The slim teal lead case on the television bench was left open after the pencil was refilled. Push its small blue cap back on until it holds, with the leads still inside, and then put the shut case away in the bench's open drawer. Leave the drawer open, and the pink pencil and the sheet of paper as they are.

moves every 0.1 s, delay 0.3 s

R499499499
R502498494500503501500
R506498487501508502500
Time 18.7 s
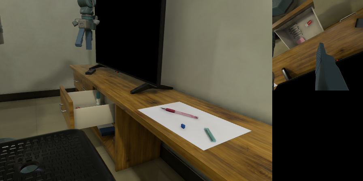C515 R434517523499600499529501596090e406369484

R514497472503516503500
R522496457504524505500
R529494446505531506500
R532495442505534506500
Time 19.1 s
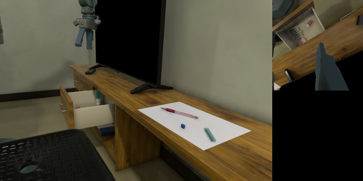C515 R436517519497600500536501593090e407369483

R533495440506535505500
R533495440506536504500
R534495439505536503500
R534495440504536502500
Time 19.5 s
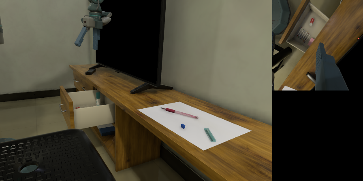C515 R449515499491599510572500569090e420365469

R534494440504535501500
R534494439504535499500
R535495439504534498500
R534495439503534498500
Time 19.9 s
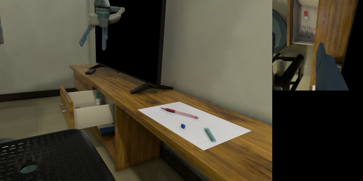C515 R464514475494598521597500525090e432363449

R534495439503533497500
R534495438503533496500
R535495438502532496500
R536494438502531495500
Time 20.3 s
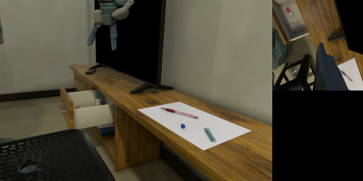C515 R479512451507596526597499477090e439361429

R536495439502529495500
R535496438502527494500
R537496439501525493500
R538496439501523493500
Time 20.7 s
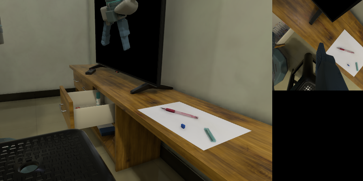C515 R495511427524594523578496437090e442361413

R539496440500522493500
R540496440501521492500
R540495440501520491500
R540496439501519490497
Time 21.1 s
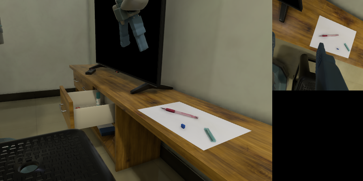C515 R511510403538591515552493415090e443365399

R540496440500519490500
R540496440500519490496
R539495442501518489500
R538495443501516489500
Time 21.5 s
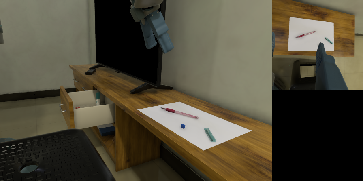C515 R528509379551586505525491404090e444372388

R532495453500513490500
R524496467500509492500
R514496482500505495500
hold
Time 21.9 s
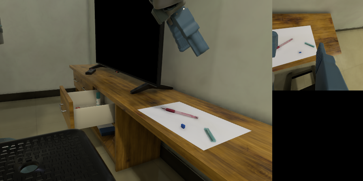C515 R545508355562578492497492400086e444386378

hold
hold
hold
hold
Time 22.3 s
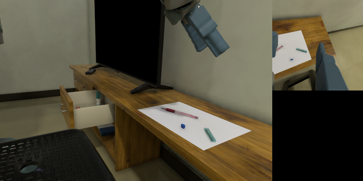C515 R549508350565576490493493401086e444389376

R498499501
R498501501
R497505501e501509501
R497512502e500515501
R497518502e500522501
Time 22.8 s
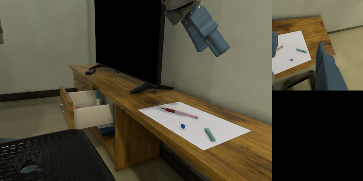C515 R549508350565575489493492401086e444390376

R498524501e500528500
R498525501e501530500
R498526501e500530500
R498524501e501529501
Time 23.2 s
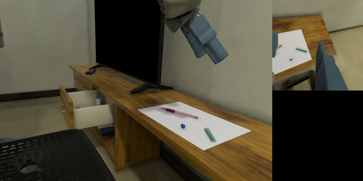C515 R549513350565576489493492401086e444395376

R498522501e500526501
R497521501e500525501
R498520501e500525501
R497522501e500526501
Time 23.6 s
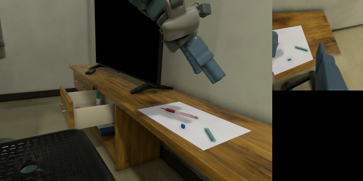C515 R549524350565576489493492401086e444406376

R498523501e500527501
R497523502e501527501
R498522501e501527501
R498521501e500526501
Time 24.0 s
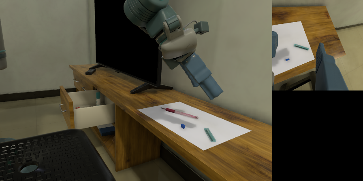C515 R549533350565575489493492401086e444415376

R498521501e500525501
R498517501e500522500
R498511501e500516500
hold
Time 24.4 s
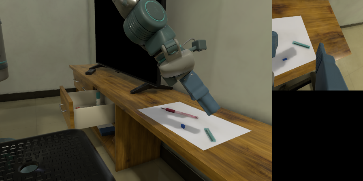C515 R549543350565575489493492401086e444425376

hold
hold
hold
hold
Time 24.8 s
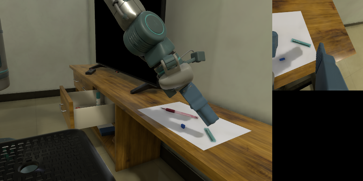C515 R550548350565575489493492401086e444430376

hold
R499500502
R501502503500500500497
R504505504
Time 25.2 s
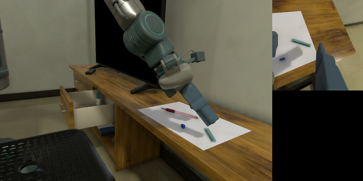C515 R549548350565575489493492401086e444430376

R507507504500501500495
R508508505
R509509504500502500500
R509508503499502499500
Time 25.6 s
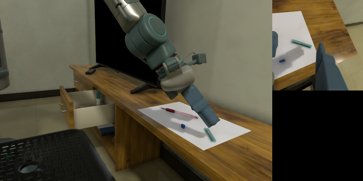C515 R551550351565576489493492401086e445432377

R508509503
R507508502500500499497
R506508500500500500500
R503507499
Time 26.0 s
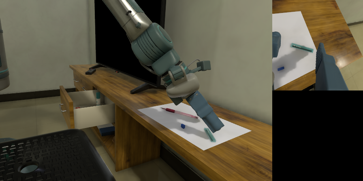C515 R555554352565575487490492401081e446439379

R502502500
hold
hold
hold
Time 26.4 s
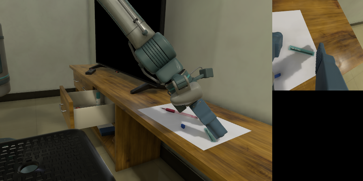C515 R558558352566574487490491401078e446446380

hold
hold
hold
hold
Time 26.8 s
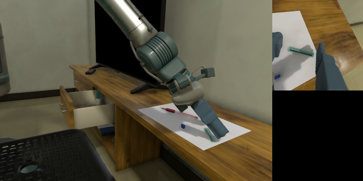C515 R558558352565575487490492401078e446447380

hold
R497499501500500500500
R497501501
R497503501500499499500
R497504500
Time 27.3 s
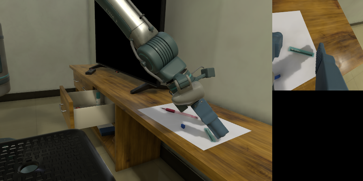C515 R558558352565575487490492401078e446447380

R497502500
R497501500
R497501501
R497502501
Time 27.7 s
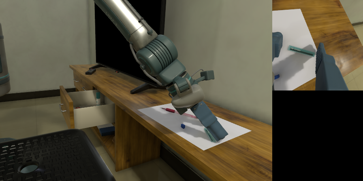C515 R558560352565575488491492401078e446449380

R498501501
R497501500
R497502500
R497502500
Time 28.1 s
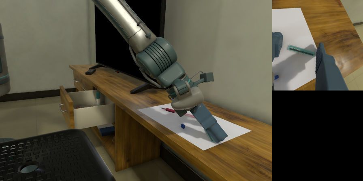C515 R558561352566574488491492401078e446450380

R497499501
hold
hold
hold
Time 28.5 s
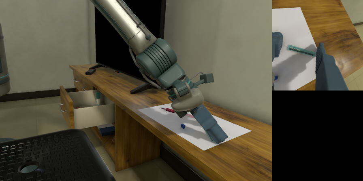C515 R558561352566574488491492401078e446451379

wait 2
R497500502501500501500
R497499502501501502495
R498499502
R498499503
hold
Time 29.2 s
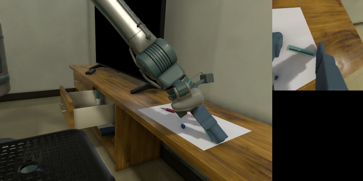C515 R558561352566574488491492401078e446451379

R498499502
hold
R498499501500500500496
hold
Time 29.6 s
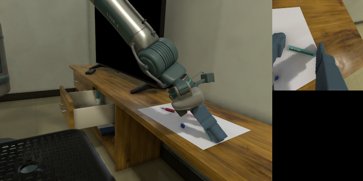C515 R558562353565575488490492401073e446451380

hold
hold
R498500500500500500495
hold
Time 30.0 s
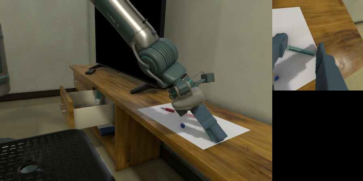C515 R558562353564576488490492401069e446451380

hold
hold
hold
hold
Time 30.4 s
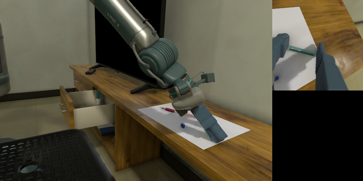C515 R558562353564576488490492401066e446451380

R497496501
R497492501
R496485504500497501500
R494481508499492503500
R489482517499485507500
R483489526499478511500
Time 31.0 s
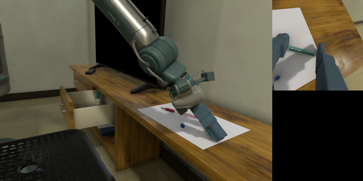C515 R558560353564576488490492401066e446450380

R480493532498472512500
R479495535498468512500
R478497537498467510500
R477498538498466508500
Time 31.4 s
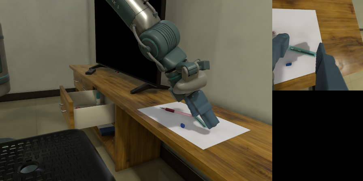C515 R554555361557582500515490402066e446441380

R475499540498466506500
R476498540498465505500
R475498540499465503500
R473500539501465502500
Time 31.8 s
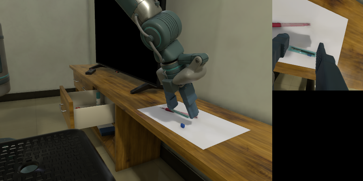C515 R545554375542589520558491419066e446436381

R471499539503465501500
R471499539505465500500
R470499539506466499500
R469500538508466499500
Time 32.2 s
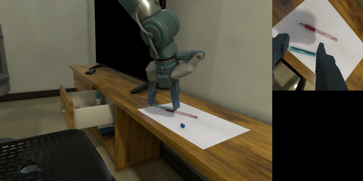C515 R534554391525590535589492455066e446434384

R467501537510466501500
R467504536511467502500
R467505534511468502500
R469506531511471502500
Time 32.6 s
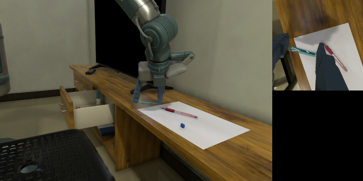C515 R522554406506586550600493500066e447435387

R476507523509477502500
R483509515507485501500
R491508508504492501500
R496506503
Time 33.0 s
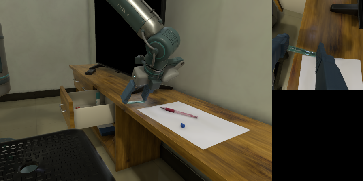C515 R509556418480578559591493540066e448445391

hold
hold
hold
hold
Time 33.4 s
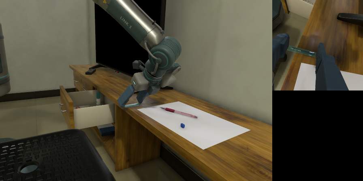C515 R506560421472575560587492549066e448454393

hold
R498498500
R498496500
R498495500
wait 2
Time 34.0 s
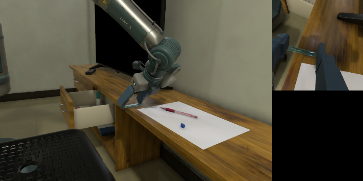C515 R506560421473575560587492549066e448454392

R499498500
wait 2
R501499501
R502500502
R501501502
R500502500
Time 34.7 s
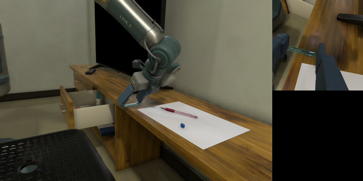C515 R506559421473575560587492549066e448453392

R499502500
R499502500
R499501500
R499501500
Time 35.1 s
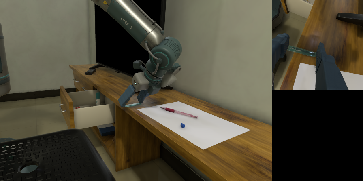C515 R507560422472575560587492549066e448455393

R499501500
R499499500
hold
hold
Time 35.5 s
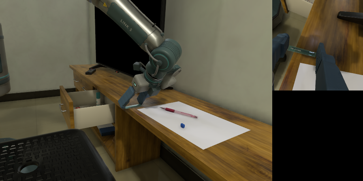C515 R507561422472575560587492549066e448456393

hold
hold
hold
R499500500500500499505
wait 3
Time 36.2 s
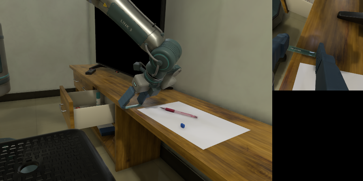C515 R507561422472575560587492549066e448457393

R499500500500500500505
R500500501
R501499501
hold
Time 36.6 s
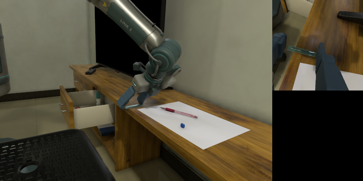C515 R507561422473575560587492549075e448456393

R500499501
hold
hold
R499495501
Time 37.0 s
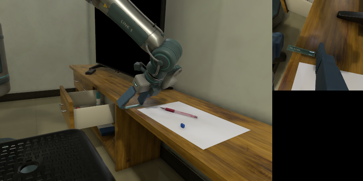C515 R507561422473575560587492549076e448457393

R500490500500501499497
R503484495497505500500
R506480487494511501492
R511480477490520501500
R516482469487528501493
R519483464486532501500
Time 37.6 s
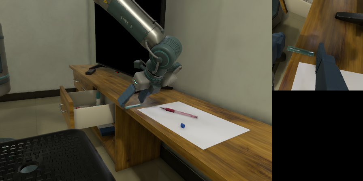C515 R508558421474576560588492547073e448452393

R520485463486534500494
R521486462487534498500
R521488461487534497495
R521493460489535495500
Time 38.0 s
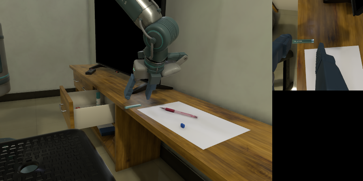C515 R514552410493585553599499515061e447435389

R521498460490535494495
R521503459491535492500
R522505459491535491495
R521506460493534490500
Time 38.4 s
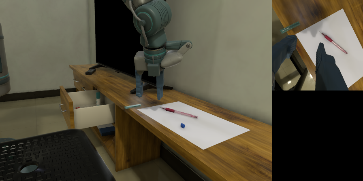C515 R524548395518592535594494467051e444422386

R519505463495531489500
R514504471496523490500
R509502481497515492500
R504501491498508496500
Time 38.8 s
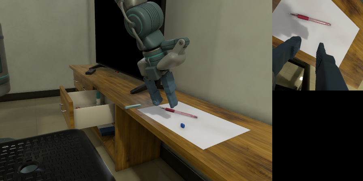C515 R533550379540591511567479429041e444420386

hold
R499499500
hold
hold
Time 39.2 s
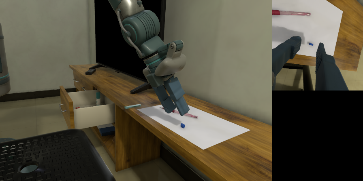C515 R538552370550586497545471416041e444423386

R500503503500499499485
R502508506500499499479
R502511507
R502509506500500500496
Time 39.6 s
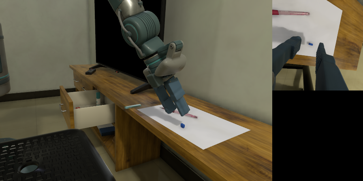C515 R538552370550586496545470416041e445423386

R503509503
R506510501
R505511499
R504509499
